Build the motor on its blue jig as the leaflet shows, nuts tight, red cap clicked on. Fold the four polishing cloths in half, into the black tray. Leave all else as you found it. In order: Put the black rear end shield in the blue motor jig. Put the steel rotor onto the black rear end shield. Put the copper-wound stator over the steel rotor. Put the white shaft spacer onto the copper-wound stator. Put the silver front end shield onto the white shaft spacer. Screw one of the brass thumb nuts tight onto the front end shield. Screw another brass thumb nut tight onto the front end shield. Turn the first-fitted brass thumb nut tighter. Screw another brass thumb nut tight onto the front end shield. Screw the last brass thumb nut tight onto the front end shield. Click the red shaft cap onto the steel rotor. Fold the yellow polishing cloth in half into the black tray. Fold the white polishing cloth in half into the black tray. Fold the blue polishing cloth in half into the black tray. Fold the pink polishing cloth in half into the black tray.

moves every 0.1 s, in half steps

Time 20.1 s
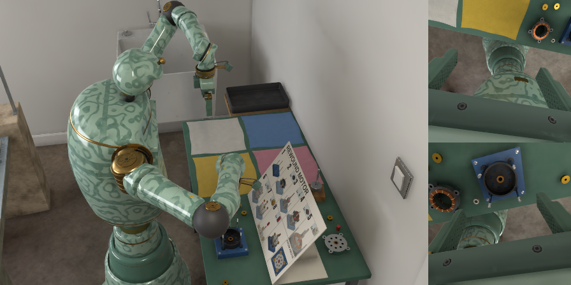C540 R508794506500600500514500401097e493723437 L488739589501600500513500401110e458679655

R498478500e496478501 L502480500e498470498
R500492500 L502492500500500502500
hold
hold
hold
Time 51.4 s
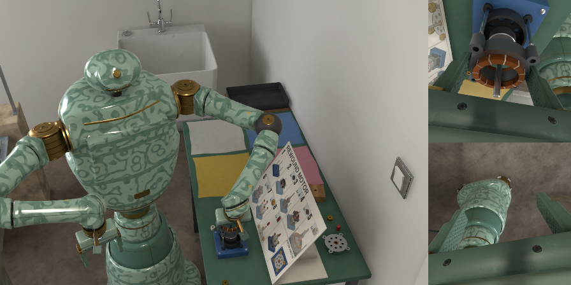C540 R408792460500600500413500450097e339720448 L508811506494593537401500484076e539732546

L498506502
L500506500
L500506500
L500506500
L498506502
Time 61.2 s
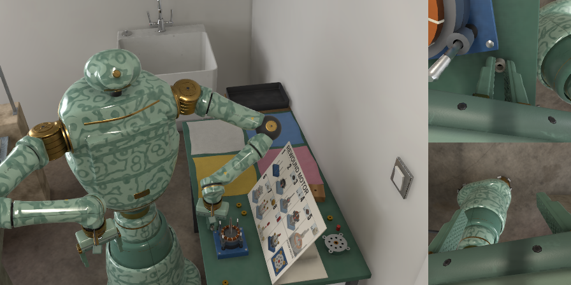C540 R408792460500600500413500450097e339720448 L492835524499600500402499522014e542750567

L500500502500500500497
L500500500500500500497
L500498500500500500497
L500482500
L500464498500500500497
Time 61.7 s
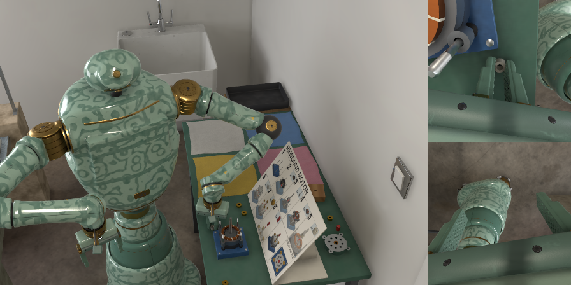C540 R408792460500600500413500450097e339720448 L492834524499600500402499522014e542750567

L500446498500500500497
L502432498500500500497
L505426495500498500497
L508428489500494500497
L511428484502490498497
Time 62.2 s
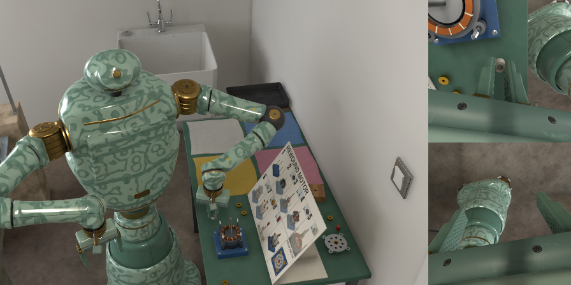C540 R408792460500600500413500450097e339720448 L493817523499600499402499519014e545740569

L514430480502488498497
L517432477500488500497
L521438475500486500497
L529446467500482500497
L536456458500478500497
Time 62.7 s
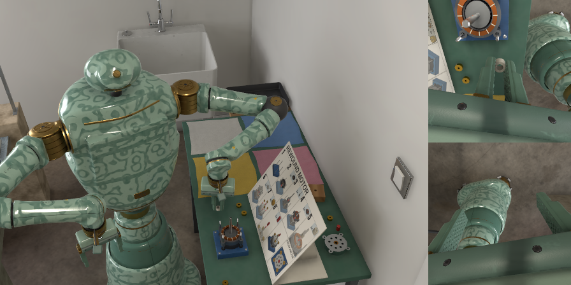C540 R408792460500600500413500450097e339720448 L498799516499600499400499506014e546730568

L539468452500476500497
L539482454502476500497
L533494465500480500497
L525500476500486498497
L512502488500492498500
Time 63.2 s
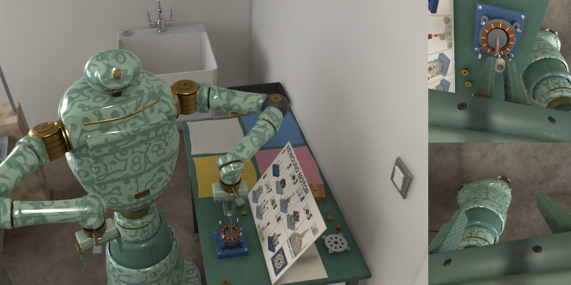C540 R408792460500600500413500450097e339720448 L507795506499600500401499488014e546727566

hold
hold
L500500502
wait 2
L500500500500500500497
L500502500500500500497
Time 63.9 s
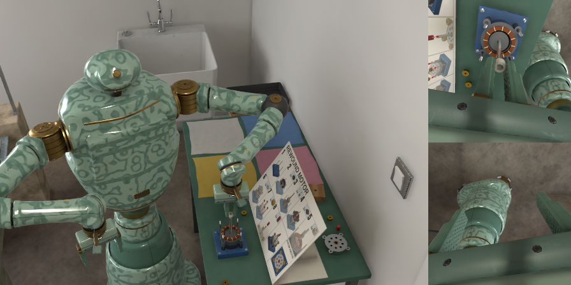C540 R408792460500600500413500450097e339720448 L508795505500600500401500486014e546727565

L500504502498500500497
L500506502498500500497
L502506500500500500497
L502508500500500500497
L500508500500500500497
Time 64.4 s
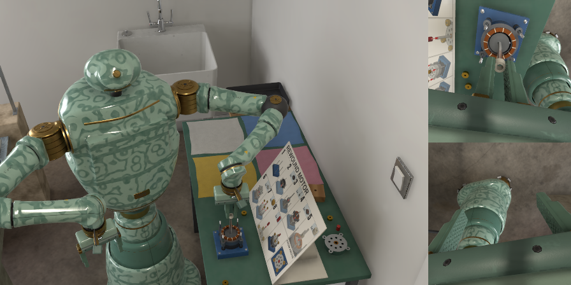C540 R408792460500600500413500450097e339720448 L508797505500600500401500486014e546728566

L498508502500500500497
L498506502500500500497
L500506500500500500497
L500508500
L500508500500500500497
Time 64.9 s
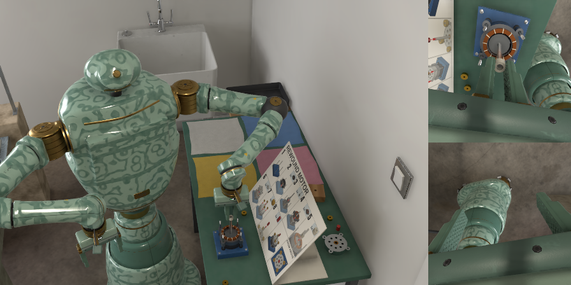C540 R408792460500600500413500450097e339720448 L508799505500600500401500486014e546729565

L500506502500500500497
L500506502500500500497
L500508500500500500497
L500508500500500500497
L500506502500500500497
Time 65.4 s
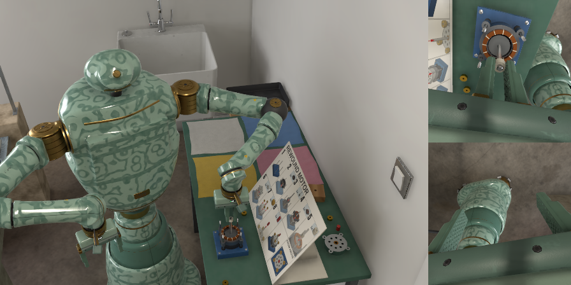C540 R408792460500600500413500450097e339720448 L508801505500600500401500486014e546730565

L500504502500500500497
L500502500500500500497
L500500500500500500497
L500500500500500500497
L500500500500500500497
L500498500500500500497
L500500502500500500497
L500506502500500500497
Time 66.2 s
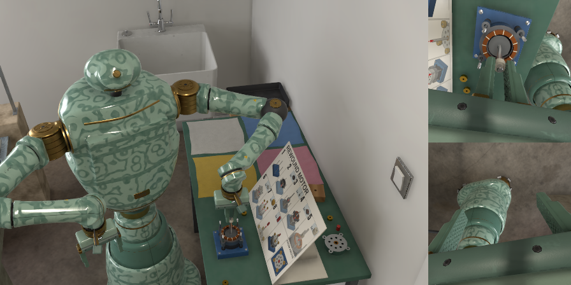C540 R408792460500600500413500450097e339720448 L508802505500600500401500486014e546730565

L498510502500500500497
L498510500498500500497
L500510500500500500497
L500510502500500500497
L500510502500500500497
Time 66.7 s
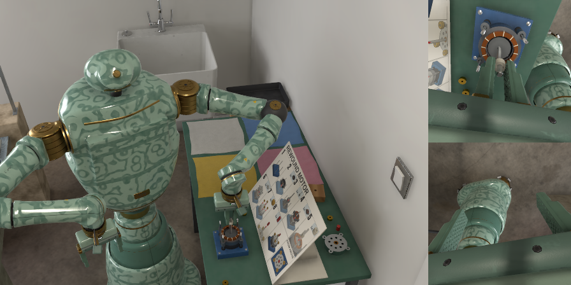C540 R408792460500600500413500450097e339720448 L508805505499600500401499486014e546732565

L500510500500500500497
L500510500500500500497
L500512500500500500497
L500512502500500500497
L500510502500500500497
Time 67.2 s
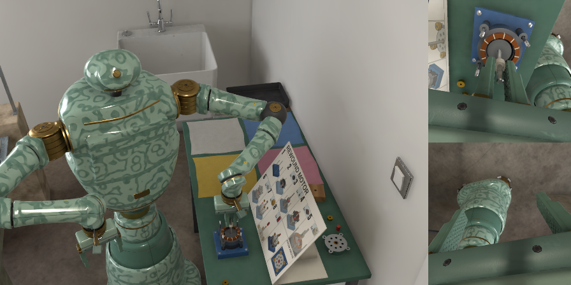C540 R408792460500600500413500450097e339720448 L508808505499600500401499486014e545734564

L500510500498500500497
L498510500498500500497
L500510500500500500497
L500510500500500500497
L500510500500500500497
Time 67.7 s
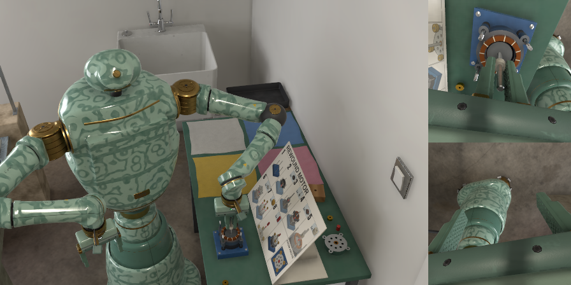C540 R408792460500600500413500450097e339720448 L508811505500600500401500486014e545735564

L498510502500500500497
L498510502500500500497
L500510500500500500497
L500512500500500500497
L500512500500500500497
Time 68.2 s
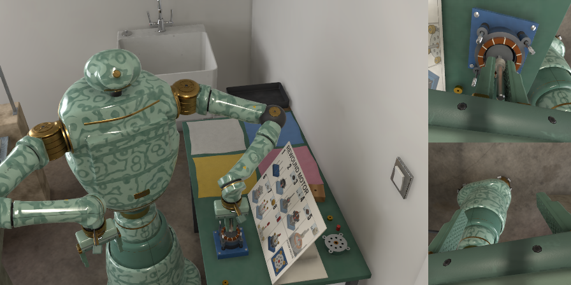C540 R408792460500600500413500450097e339720448 L508814505500600500401500486014e545737564

L500510500500500500497
L500510500500500500497e500498498
L500510502500500500497
L500508500500500500497
L500506500500500500497
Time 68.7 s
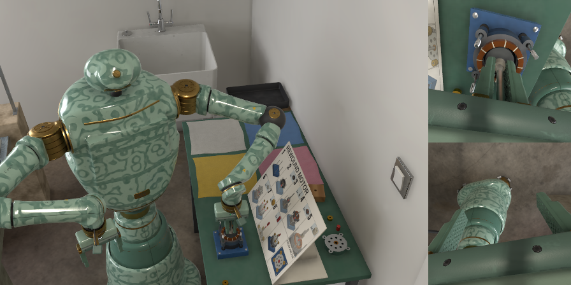C540 R408792460501600500413500450097e339720448 L508817505499600500401499486014e544738563

L500504500498500500497
L500502502498500500497
L500500502500500500497
L500498500500500500497
L500498500500500500512
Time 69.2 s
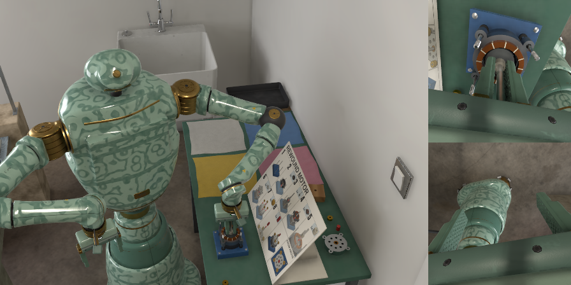C540 R408792460500600500413500450097e339720448 L508818505499600500401499486014e544738563

hold
hold
hold
hold
hold
L498480502
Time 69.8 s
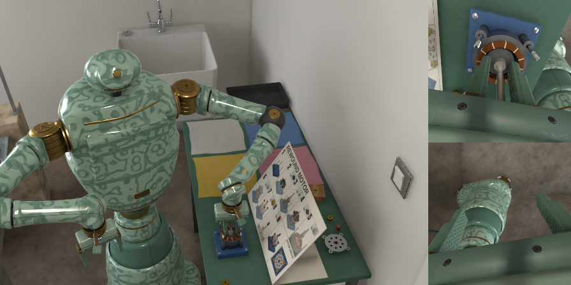C540 R408792460500600500413500450097e339720448 L508818505499600500401499486026e544738563

L500460502
L500438500
L500426500
L502420500
L506420501
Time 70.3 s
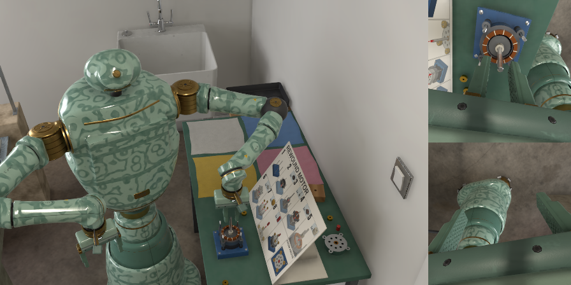C540 R408792460500600500413500450097e339720448 L509799505499600499401499486026e546730565

L514420501
L524424502502500500509
L530426502
L535428498500500498515
L542430496
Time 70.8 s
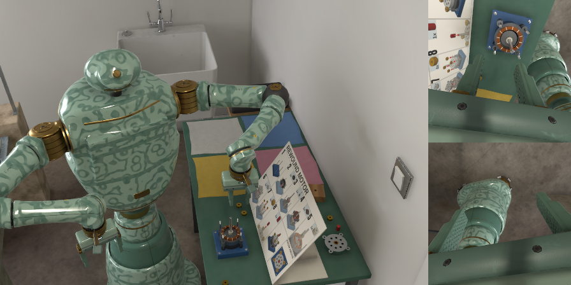C540 R408792460500600500413500450097e339720448 L516779505500600499401500486043e547720570

L544434492502500500509
L547436488
L549440487500500500508
L538454491
L527466495
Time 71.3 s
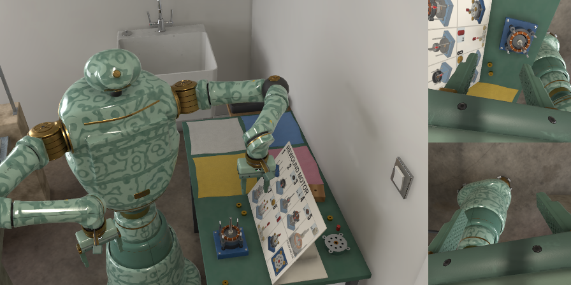C540 R408792460500600500413500450097e339720448 L528764503499600500401499486060e546713573

L513482496
L504494499
hold
hold
hold
R500488500e498494502 L498490502e498488500
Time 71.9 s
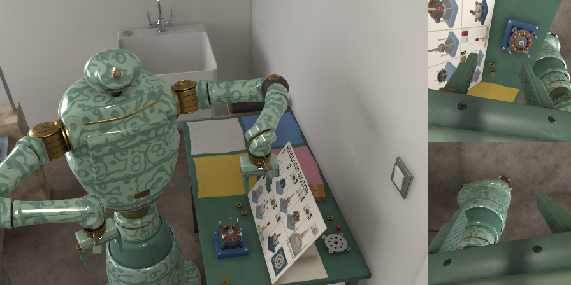C540 R408792460500600500413500450097e339720448 L529762502499600500401499486060e546712573

R500472502e497480506 L498474502e496474501
R500458502e497464507 L500456502e495460503
R498450502e497454507 L500446502e496452501
R500444502e497454507 L498442502e494452501
R500450500e497458507 L498450500e494456501
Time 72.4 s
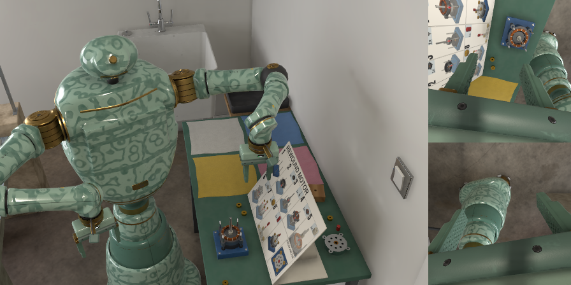C540 R408779460501600500413500450097e338711450 L528749503499600500401499486060e545702573

R500456500e499458506 L500458500e496458501
R500458500e499458506 L500458500e496458501
R500464502e499462506 L500466500e496462499
R500478500e499474504 L500478500e496470499
L500494500e500490502
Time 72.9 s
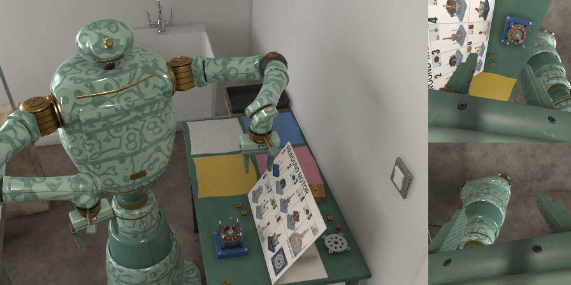C540 R408771460500600500413500450097e338701451 L529741503499600500401499486060e544692573

hold
hold
hold
hold
B501501499
